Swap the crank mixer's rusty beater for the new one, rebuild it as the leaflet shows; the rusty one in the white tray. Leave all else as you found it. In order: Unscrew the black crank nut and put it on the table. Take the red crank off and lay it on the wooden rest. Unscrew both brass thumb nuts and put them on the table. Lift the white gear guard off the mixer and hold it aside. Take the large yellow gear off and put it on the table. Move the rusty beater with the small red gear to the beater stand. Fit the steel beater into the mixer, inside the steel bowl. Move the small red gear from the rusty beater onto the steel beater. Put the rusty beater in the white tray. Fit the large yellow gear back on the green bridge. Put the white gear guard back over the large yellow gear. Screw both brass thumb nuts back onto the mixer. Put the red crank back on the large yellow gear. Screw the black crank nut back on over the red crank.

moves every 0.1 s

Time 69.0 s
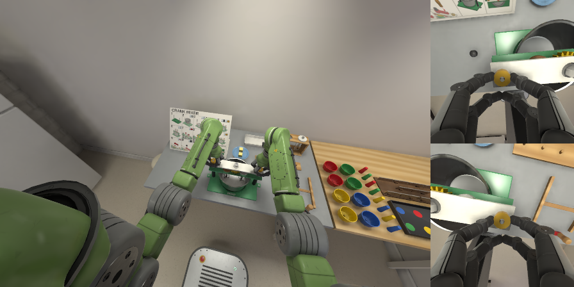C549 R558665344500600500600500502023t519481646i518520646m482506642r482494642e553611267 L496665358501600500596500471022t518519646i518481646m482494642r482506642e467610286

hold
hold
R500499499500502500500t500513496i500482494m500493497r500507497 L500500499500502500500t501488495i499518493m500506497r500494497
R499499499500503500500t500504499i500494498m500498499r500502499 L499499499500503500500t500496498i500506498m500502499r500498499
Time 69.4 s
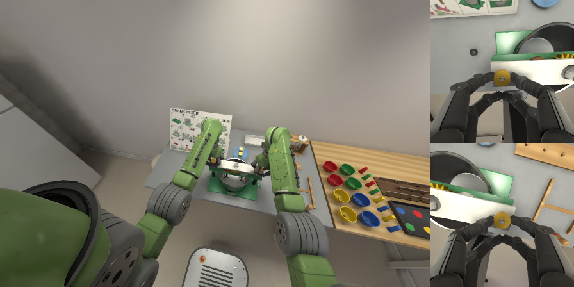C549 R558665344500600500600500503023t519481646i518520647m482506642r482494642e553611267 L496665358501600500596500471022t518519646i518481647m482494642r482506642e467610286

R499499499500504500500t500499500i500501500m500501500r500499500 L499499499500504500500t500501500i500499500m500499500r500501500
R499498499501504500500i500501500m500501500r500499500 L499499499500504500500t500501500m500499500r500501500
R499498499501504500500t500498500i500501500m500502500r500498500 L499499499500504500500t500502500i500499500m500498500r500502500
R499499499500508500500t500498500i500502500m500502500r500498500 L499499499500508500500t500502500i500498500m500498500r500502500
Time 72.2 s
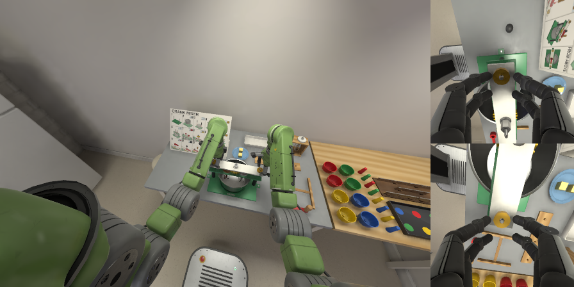C549 R563667347500600500510500599037t519474647i518526647m482526646r482474647e555627274 L501667360499600500541500591037t518526647i518473647m482474647r482526646e471626293

R497500491500554500500e499503495 L495500492500554500500e497504494
R496500492500554500500e498508497 L494500493500554499500e497508497
R495501492500554500500e498509498 L493501495500553500500e497509498
R494499494500551500500e499503499 L492500496500550500500e498508499
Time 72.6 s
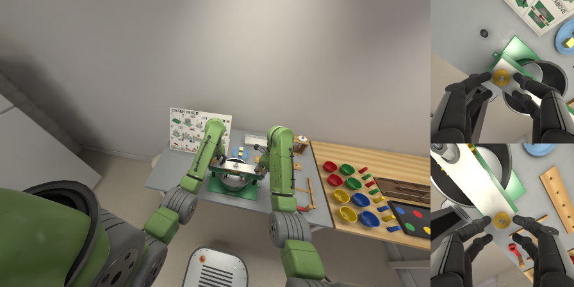C549 R561665344500600500580500560037t519474647i518526647m482526646r482474647e554628272 L499665358500600500594500533037t518526647i518473647m482474647r482526646e470627290

R496500496500531500500e499504500 L495499497500531500500e499503501
R498500498500511500500e500503501 L498499499500511500500e500501501
hold
hold
hold
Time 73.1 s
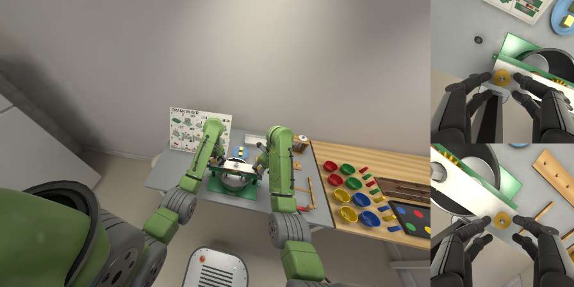C549 R560664344500600500590500544037t519474647i518526647m482526646r482474647e554628271 L498665358500600500599500515037t518526647i518473647m482474647r482526646e469627290

hold
R501499499500498500500t500506500i500494500m500495500r500506500 L500499498500498500500t500494500i500506500m500506500r500495500
R501499499500496500500t500512500i500488500m500489500r500511500 L500499498500497500500t500489500i500512500m500511500r500489500
R500499499500496500500t500512500i500488500m500488500r500512500 L501499499500496500500t500488500i500513500m500512500r500488500
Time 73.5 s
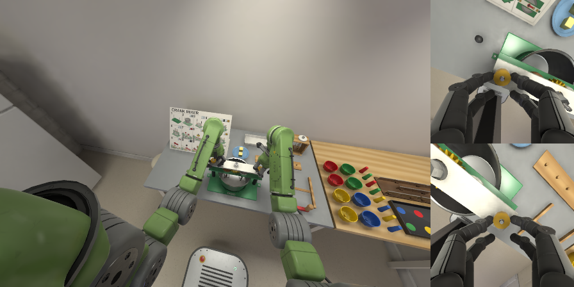C549 R560664344500600500588500548025t519480647i518520647m482520647r482480647e554627271 L498664357500600500598500518026t518520647i518478648m482481647r482520647e469627290

R500500499500496500500t500501499i500497499m500498499r500502499 L501500499500496500500t500499499i500503499m500502499r500499499
R501500499500496500500t500506496i500490495m500494497r500507496 L500500499500496500500t500495497i500511495m500507496r500494497
R501500500500493500500t499512494i500481491m500487493r500513493 L501500499500492500500t500489494i500520491m500513493r500487494
R502499502500475500500t499515493i500478490m500483492r500517492 L504499501500475500500t500485494i500523490m500517492r500483493
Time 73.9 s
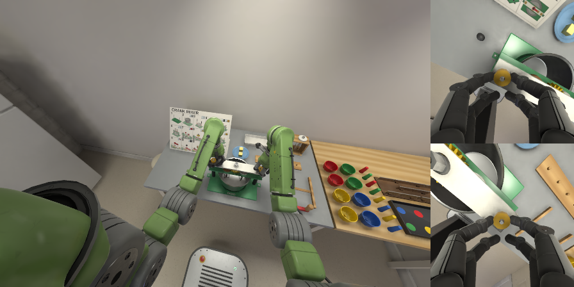C549 R561664344500600500582500558023t519480646i518519646m482509642r482492642e554627271 L499665357500600500595500530023t518519646i518480646m482492642r482510643e470627290

R504498504500456500500t500517494i500477491m500486494r500514494 L506499502500456500500t500488495i500519492m500509496r500491496
R504499505500447500500m500492497r500509497 L507499504501448500500t500488496i500519493m500503499r500497499
R503499506501446500500 L506498505501446500500t500487496i500521492m500505499r500495498
R502498507501446500500i500476490 L504498506500446499500t500485495i500524491m500507498r500493497
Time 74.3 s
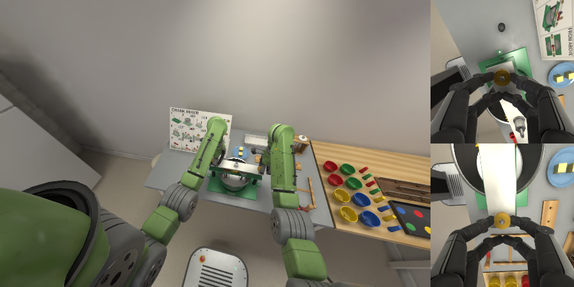C549 R563664347500600500516500599022t519481646i518519646m482507641r482495641e555623273 L501665360500600500546500589023t518519646i518480646m482495641r482507642e471622291

R500498507500446500500 L503499507500446499500i500525490m500508496r500491496
R498499507500446500500 L502499507500446500500m500508496e503491506
R496499507500446500500e500494504 L500498507500446500500e502492507
R495499506501446500500 L498499507501446500500
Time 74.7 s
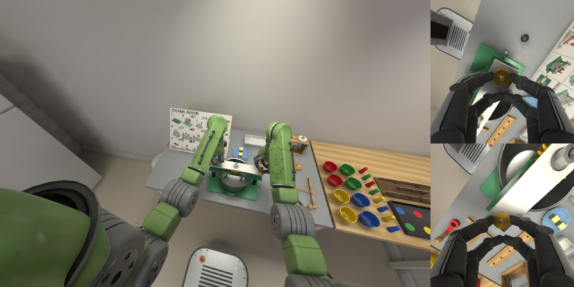C549 R562665351500600500438500579022t519481646i518519646m482507642r482495642e554620276 L501666363500600500466500594022t518518646i518480646m482495641r482507642e471619294

R494499504500446500500 L497499507501446500500
R493499503500446500500 L496498506500446500500
R492499502500446501500 L494498505500446500500
R492499500500446501500 L493499503500446500500
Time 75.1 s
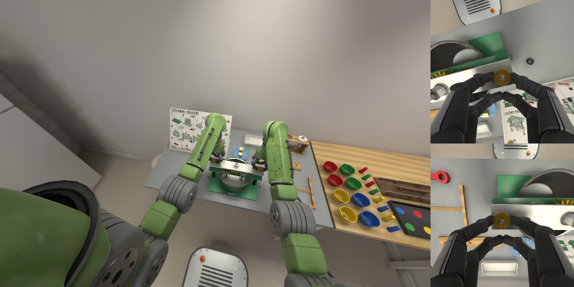C549 R559665352500600500402500518022t519481646i518519646m482507642r482495642e553617277 L500666366499600500412500548022t518519646i518480646m482495641r482507642e471614295

R492499498500446500500 L493499502501446500500t501484493
R492499496500446500500 L492498500501446500500
R493499495500447500500 L492498499500446499500
R494499494500447500500e499497498 L493499497500446499500e496495498
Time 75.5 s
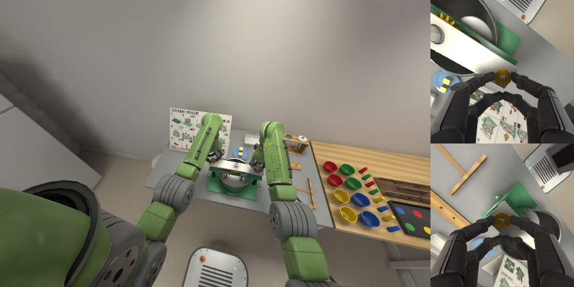C549 R555665351500600500426500433022t519481646i518519646m482507642r482495642e552614275 L496665366500600499409500459022t519520647i518481646m482495641r482507642e469610294

R495499492500446500500 L493499495500446500500i500522491
R496499491500446500500 L494499494500446500500
R498499491500446501500 L495499493500446500500
R500499491500446501500 L497499492500446500500e498500494
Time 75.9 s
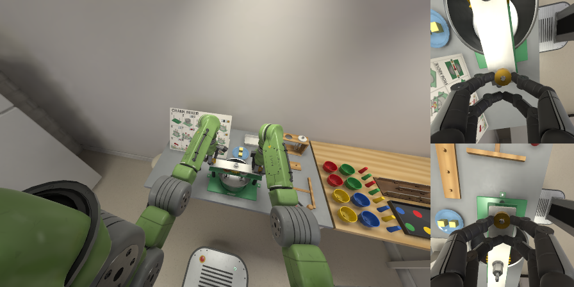C549 R554665349500600500488500401022t519481646i518519646m482507642r482495642e551613272 L493666364500600499458500409022t519520646i518481646m482495641r482507642e467607291

R501499491500445500500e501496496 L499499491500445500500e498507494
R503499491500446500500e501496493 L501499491500446500500e499508494
R504499492500446500500e501497494 L502498491500446500500e500507495
R506499493500446500500e502500496 L504499492500446500500e500504495
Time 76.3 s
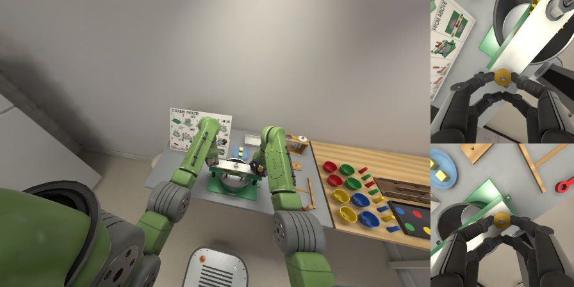C549 R555665345500600500573500432022t519481646i518519646m482507642r482495642e552611268 L494666360500600500548500412022t519520646i518481646m482495641r482507642e467611288

R507499494500446500500e502504497 L505499493500446500500e501502497
R508499496500446500500e502502499 L507499494500446500500e502502498
R507499498500449500500e502500500 L507499495500449500500e503501499
R504499499500469500500e501500501 L505499497500469500500e502500500
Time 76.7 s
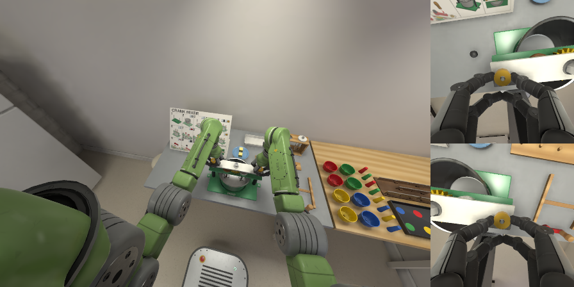C549 R558665344500600500600500500022t519481646i518519646m482507642r482495642e553611267 L496665358500600500595500469022t519519646i518481647m482495641r482507642e467611287

R501499499500489500500 L502499499500490500500e501500501
R500499499
hold
Rt499513495i500482493m500494497r500506497 Lt500487495i500518493m500506497r500494497
R499499499500502500500t500504498i500494498m500498499r500502499 L500499499500502500500t500496498i500506498m500502499r500498499
